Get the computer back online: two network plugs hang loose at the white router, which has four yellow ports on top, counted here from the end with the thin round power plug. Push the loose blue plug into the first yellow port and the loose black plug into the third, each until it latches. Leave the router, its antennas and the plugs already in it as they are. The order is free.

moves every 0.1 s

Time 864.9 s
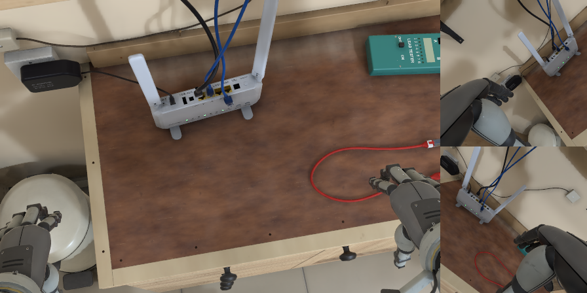C573 R550659276500600500483500598081t513490603i518589604m503590605r489590602l476588586e609663221 L451658264500600500517500401081t513510603i518411604m503410605r489410602l476412586e376628239

hold
Rm500499500
Ri498500500m500484499r500491501l500498501
Ri496500500m500463488r500464495l502480506
Ri496500500m501454468r502447472l505455497
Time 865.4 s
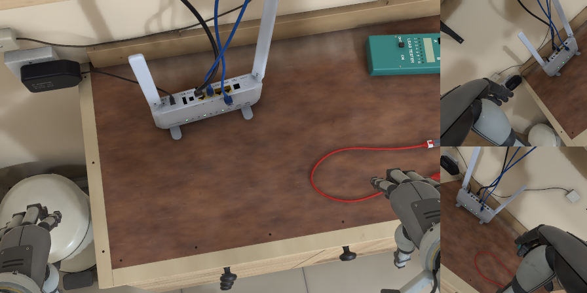C573 R550659276500600500483500598072t513490603i515589604m503560598r489564601l478574591e609663221 L451658264500600500517500401081t513510603i518411604m503410605r489410602l476412586e376628239

Ri497500500m502466464r502458456l506449473
Rm501485474r502482464l503469461
Rm501496489l502491469
Rm500499494l500500489
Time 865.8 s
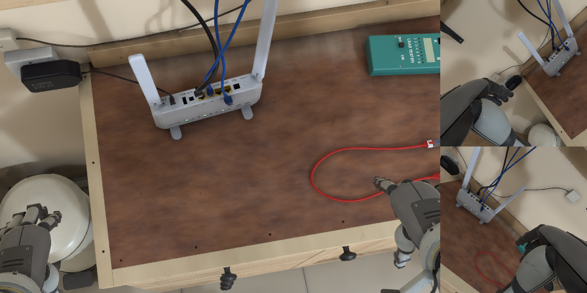C573 R550659276500600500483500598061t513489603i513589604m505536566r491533559l482532553e609663221 L451658264500600500517500401081t513510603i518411604m503410605r489410602l476412586e376628239

Rr500500496l501500496
Rr500500498 Lm500501500
Rr500500498 Li498500500m500516499r500509501l500502501
Li497500500m500537488r500536496l502520506
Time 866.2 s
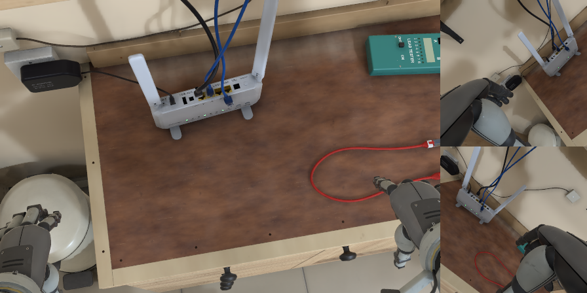C573 R550659276500600500483500598061t513489603i513589604m505536563r492533557l482532551e609663221 L451658264500600500517500401081t513510603i517411604m503421605r489417603l477414587e376628239

Li496500500m501546468r502553473l505545497
Rl500501500 Li497500500m502534464r502543457l506551473
Lm501515474r502519463l503531461
Lm501504489l501509472
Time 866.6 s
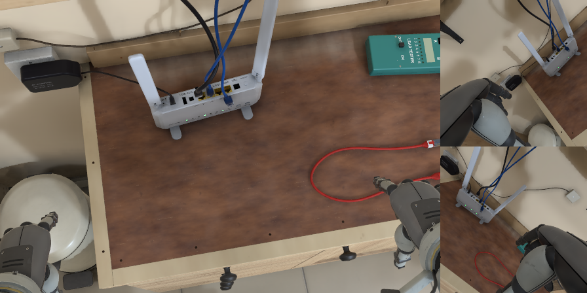C573 R550659276500600500483500598061t513489603i513589604m505536563r492533556l482533550e609663221 L451658264500600500517500401061t513511603i513411604m505463567r491467561l482468558e376628239

Lm500501495l501500489
Lm500500496r500499496l501500495
Lr500500498l501500498
Re498505505 Ll500500498
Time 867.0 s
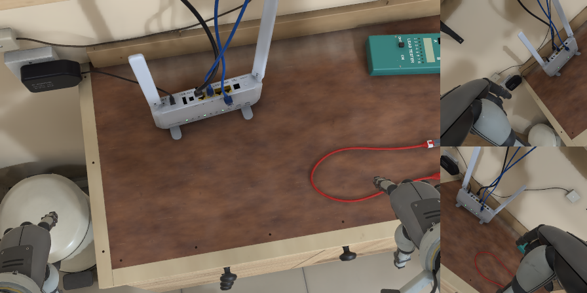C573 R550659276500600500483500598061t513489603i513589604m505536563r492533556l482533550e609663221 L451658264500600500517500401061t513511603i513411604m505463563r492467557l482468551e376628239

Re497509508 Lr500499499
Re496510509 Lr500499499
Re496510509 Ll500499499
R498501502501501501500t500502501i500498501 L501502503500500499500t500498501i500502501
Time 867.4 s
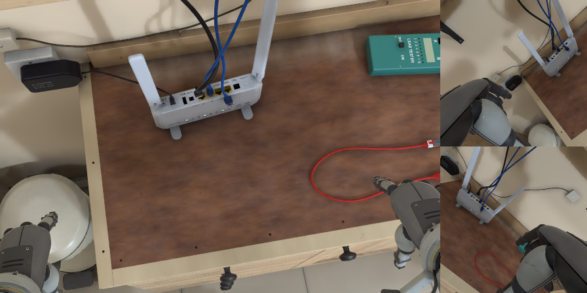C573 R550659276500600500483500599061t513489603i513589604m505536563r492533556l482533550e607667224 L451658264500600500517500401061t513511603i513411604m505464562r492466556l482467550e376627239

R493505511503506505500t500505501i500495501 L504512517502499493500t500495501i500505501e494504496
R487509520505510509500t500508501i500492501 L507521530504498487500t500492501i500508501e491514496
R484510523506512510500t500511501i500491501 L507525536505497485500t500489501i500509501e491525500
R484510523506513510500t500510500i500492499 L508526536505498485500t500490500i500508499e493536505
